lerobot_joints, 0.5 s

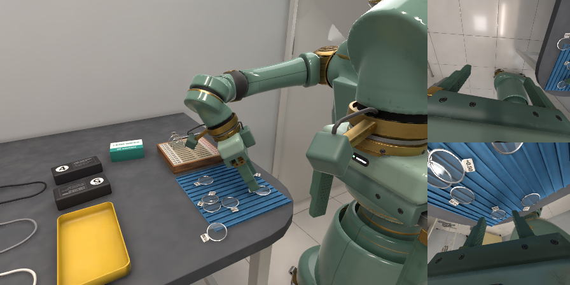R joints 98 13 -75 77 150 -126 -47, 507 -8 40, -43 18 -88, -37 -93 -1, 54. L joints 133 54 -101 103 145 -117 88, 532 281 136, 0 0 -100, 0 -100 0, 110. Torso joints 155. Camera 752 435 358, -30 -86 -42, -94 33 -1
{"right_j1.pos": 97.7, "right_j2.pos": 12.9, "right_j3.pos": -75.2, "right_j4.pos": 77.4, "right_j5.pos": 150.1, "right_j6.pos": -126.0, "right_j7.pos": -46.7, "right_grip.pos": 49, "left_j1.pos": 132.7, "left_j2.pos": 54.0, "left_j3.pos": -101.4, "left_j4.pos": 103.4, "left_j5.pos": 145.1, "left_j6.pos": -117.0, "left_j7.pos": 87.8, "left_grip.pos": 100, "t1.pos": 155.4}

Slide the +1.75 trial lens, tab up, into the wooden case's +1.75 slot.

{"right_j1.pos": 97.1, "right_j2.pos": 11.3, "right_j3.pos": -75.6, "right_j4.pos": 75.3, "right_j5.pos": 149.9, "right_j6.pos": -127.4, "right_j7.pos": -48.9, "right_grip.pos": 20, "left_j1.pos": 132.6, "left_j2.pos": 54.0, "left_j3.pos": -101.4, "left_j4.pos": 103.3, "left_j5.pos": 145.1, "left_j6.pos": -117.0, "left_j7.pos": 87.8, "left_grip.pos": 100, "t1.pos": 155.4}
